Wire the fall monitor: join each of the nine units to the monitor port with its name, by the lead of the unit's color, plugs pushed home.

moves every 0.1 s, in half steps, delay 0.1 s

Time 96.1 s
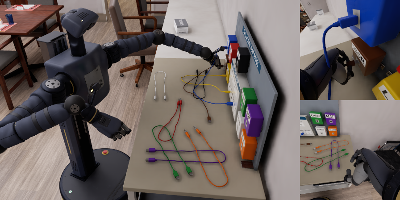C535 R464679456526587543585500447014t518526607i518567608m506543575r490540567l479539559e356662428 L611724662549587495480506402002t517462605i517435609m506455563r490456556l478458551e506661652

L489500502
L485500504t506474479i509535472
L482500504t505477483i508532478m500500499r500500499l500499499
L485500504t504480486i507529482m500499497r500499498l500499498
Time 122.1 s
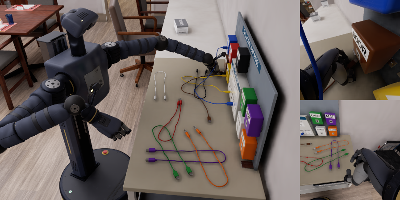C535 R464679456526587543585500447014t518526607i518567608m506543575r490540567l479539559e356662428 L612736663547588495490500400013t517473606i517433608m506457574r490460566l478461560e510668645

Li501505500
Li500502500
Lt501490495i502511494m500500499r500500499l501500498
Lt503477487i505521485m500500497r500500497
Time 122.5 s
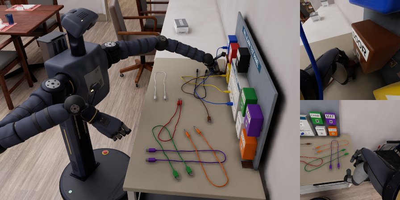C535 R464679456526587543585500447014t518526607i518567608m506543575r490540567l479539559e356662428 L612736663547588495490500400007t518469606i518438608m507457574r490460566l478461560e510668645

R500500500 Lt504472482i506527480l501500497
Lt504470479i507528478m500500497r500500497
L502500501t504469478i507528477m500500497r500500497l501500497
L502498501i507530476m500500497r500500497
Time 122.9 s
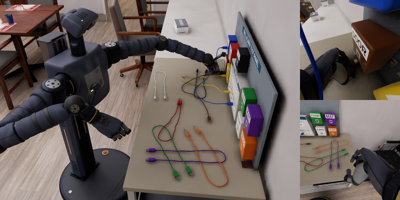C535 R464679456526587543585500447014t518526607i518567608m506543575r490540567l479539559e356662428 L611736663547588495490500400002t519465604i518440607m507457571r490460563l479461557e510668645

L500498500t503473482i507530477m500500497r500500497l500500498
L500498500t503477485i507528480m500500497r500500497l500500498
Lt502481488i505526483m500500497l500500498
Lt502485491i505522486m500500497r500499497l500499498
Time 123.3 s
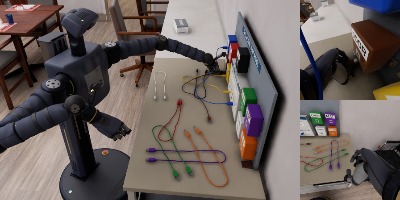C535 R465679456526587543585500447014t518526607i518567608m506543575r490540567l479539559e356662428 L612736663547588496490500400001t518463604i518438608m507457567r490460559l479460554e510668645

Lt501489494i504519490m500500497l500499498
Li503517490m500500497l500499498
hold
L500494500m500498499r499499499l500499499
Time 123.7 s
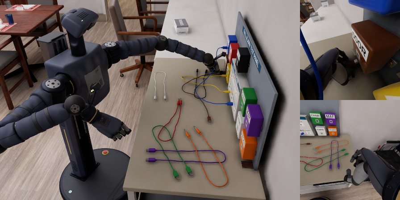C535 R465679456526587543585500447014t518526607i518567608m506543575r490540567l479539559e356662428 L612736663547588496490500400002t518465605i518440608m507457563r490459557l479459551e510668645

L500484500
L500472500
L500462500t503484491i502518489r500498500
L501450496t505480487i503521486
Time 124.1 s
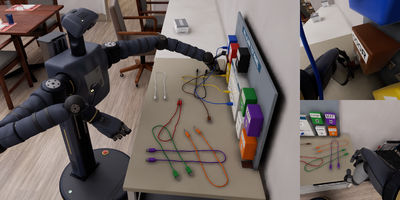C535 R465679456526587543585500447014t518526607i518567608m506543575r490540567l479539559e356662428 L611733663547588496491500400004t516466606i520440608m507455562r490459556l478458551e510666646

Re501500498 L501440496t505476485i504524483e494470511
L501440498t505474483i505527480
L502444501t506471480i507529477
L501460498t506475484i506526481r500499499
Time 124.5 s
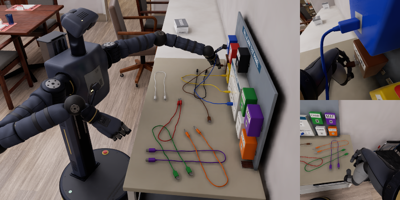C535 R465679456526587543585500447014t518526607i518567608m506543575r490540567l479539559e356662428 L611722663547588496491500400003t515465605i519440608m507455562r490457556l478458551e508661649

L501482498t506478487i505525483
L500496500i505524483
Lt505482490i504521487m500500499r500500499l500499499
Li504521486
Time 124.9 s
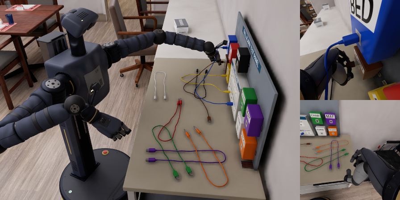C535 R464679456526587543585500447014t518526607i518567608m506543575r490540567l479539559e356662428 L611716663547588496490500400002t515465605i519440608m507455562r490456555l478458550e507659650

L492504501500502500500t506477486i505524482l500500501
L475512504500504500500t507474483i506527479m500500501r500500501
L470522507500504500500t506478486i505524483m499500500r499500500l501500500
L477528508500504500500t505482490i504521487m500500499l500499499
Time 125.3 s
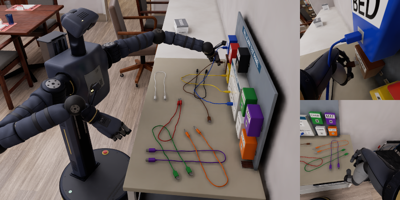C535 R465679456526587543585500447014t518526607i518567608m506543575r490540567l479539559e356662428 L609718663547588495489500401002t515465605i518440608m507455561r490456555l478458551e505659653

L488526503t504485492i503518489m500500499l500500499
L496516502m500500501
L499506502i503518489l501501501
L498502499
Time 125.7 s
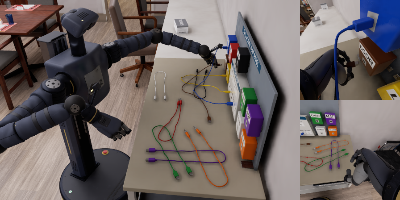C535 R465679456526587543585500447014t518526607i518567608m506543575r490540567l479539559e356662428 L606723664547588494487500401003t515465605i520440608m506455561r489457555l477458550e503661656

hold
L500500500
hold
L500500500
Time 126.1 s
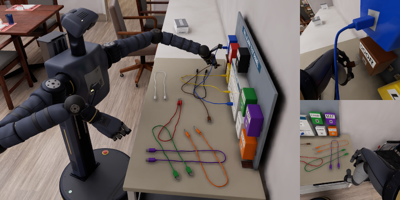C535 R465679456526587543585500447014t518526607i518567608m506543575r490540567l479539559e356662428 L606723664547588494487500401003t515466605i518441608m506455562r489457555l478458551e503661656

hold
L499508502
L497524500
L496536502499498502500
L496538502500496503500
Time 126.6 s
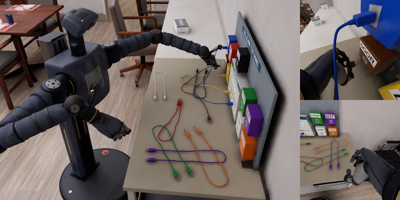C535 R464679456526587543585500447014t518526607i518567608m506543575r490540567l479539559e356662428 L605725664547588494487500401003t515466605i518441608m506455562r489457555l478458551e503662656

L496536502500496503500
L497532500499496502500e510504487
L497524500
L499516502
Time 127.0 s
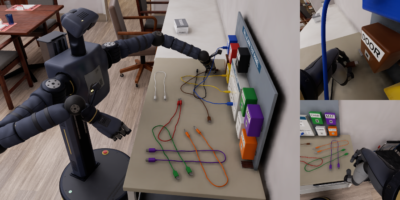C535 R465679456526587543585500447014t518526607i518567608m506543575r490540567l479539559e356662428 L605733664546589495490500400003t515466605i518441608m506455562r489457555l478458551e505664653

L499512502
L500510500t503483491i504519489r500500501
L500510500500500500500t502492496i502510495r500500501
Lt500501500i500501500r500500499
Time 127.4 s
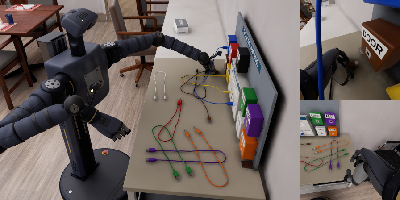C535 R464679456527586543585500447014t517526607i518567608m506543575r490540567l479539559e356662428 L604735664545589496490500400003t515466605i518441608m506455562r489457555l478458550e506664652

Lt501502500i500499500r500500499
Lt500503500i499498499
Lt500503499i500497499
Lt500507501i499493499m500501503r500501502l500501502
